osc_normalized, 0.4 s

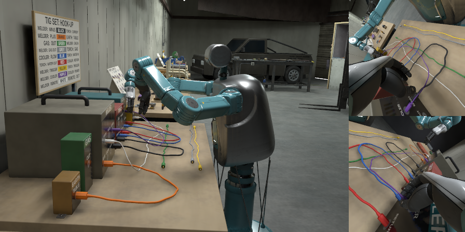R 645 -154 934, 10 1 -100, -14 99 0, 9, tips 15 33 124, 24 56 125, 6 58 125. L 517 285 1021, 18 19 -97, 9 97 21, 26, tips 15 -26 125, 23 -68 125, 6 -68 125. Base. Camera 318 1782 1324, 3 -98 -21, -100 -4 3

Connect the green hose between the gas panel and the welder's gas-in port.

[0.016, -0.003, 0.011, 0.000, 0.000, 0.000, 1.00, 0.013, 0.074, -0.035, -0.004, -0.040, -0.016, -0.001, -0.039, -0.018, 0.000, 0.000, 0.000, 0.000, 0.000, 0.000, 0.44, 0.000, 0.000, 0.000, 0.000, 0.000, 0.000, 0.000, 0.000, 0.000, 0.000, 0.000, 0.000]
